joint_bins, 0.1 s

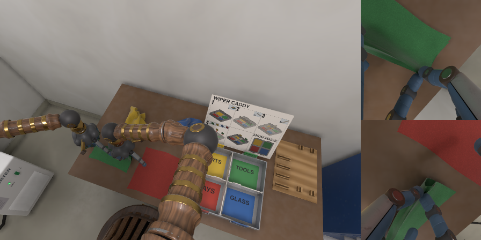R joints 7 68 -117 92 65 -67 -70, 492 122 69, 0 0 -100, -97 24 0, 0, tips 0 -8 180, 115 0 177, 0 10 179, -116 0 177. L joints 75 62 -122 111 51 -75 36, 491 328 68, -1 0 -100, -97 24 1, 0, tips 0 8 179, 124 0 174, 0 -9 179, -116 0 177. Torso joints 589. Base. Camera 257 -259 1090, 45 15 -88, 31 -95 0

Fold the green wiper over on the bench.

127 127 128 123 129 130 125 0 128 128 128 128 128 128 128 128 128 128 128 128 126 127 129 124 128 129 127 0 128 128 128 128 128 128 128 128 128 128 128 128 128 128 128 128
